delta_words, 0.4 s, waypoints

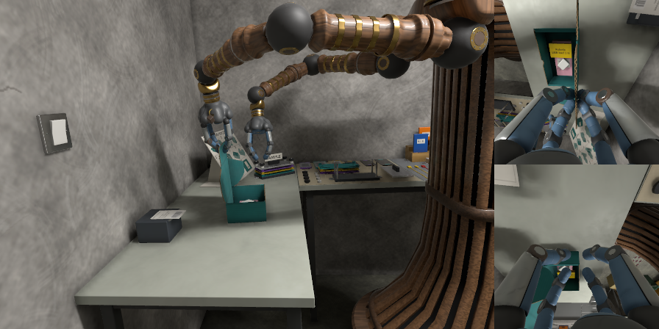R 41 262 1374, -1 97 -26, 67 -19 -72, 39, tips 0 -29 179, 29 0 179, 0 29 179, -30 0 179. L -109 176 1150, 9 98 20, -72 20 -66, 9, tips 0 14 179, 15 0 180, 0 -15 180, -14 0 180. Base. Camera 1236, -2 21 98, 100 8 0

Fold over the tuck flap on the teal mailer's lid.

R right 0 open 1t500500500i500500500m500501500r500499500 L right 7 down 2 tipleft 6 close 9t500475482i464501473m499535472r536500473 B500500500
